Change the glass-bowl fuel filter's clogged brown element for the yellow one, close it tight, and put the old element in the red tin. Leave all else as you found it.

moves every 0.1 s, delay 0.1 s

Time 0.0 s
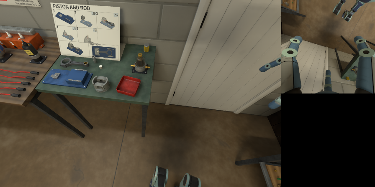C556 R604574305500600500405500533142t500418647i571541647m429541647e556506232

hold
B502499503
B509496511
B518492522
B526488533
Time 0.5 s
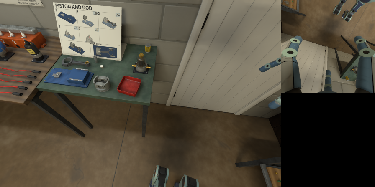C556 R604573308500600500405500531142t500418647i571541647m429541647e558506235

B535484544
B542481553
B548479561
B553478567
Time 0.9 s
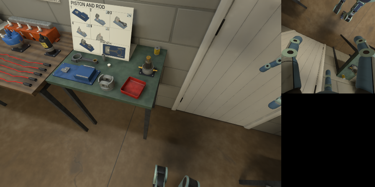C556 R608576308500600500404500528142t500418647i571541647m429541647e564508233

B557477571
B560476574
B563475578
B563474580
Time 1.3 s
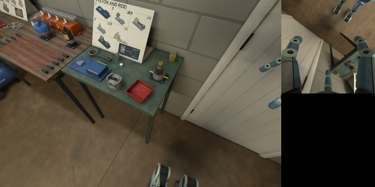C556 R604573311500600500404500527142t500418647i571541647m429541647e561506236

B562474578
B560475575
B557477571
B550480563
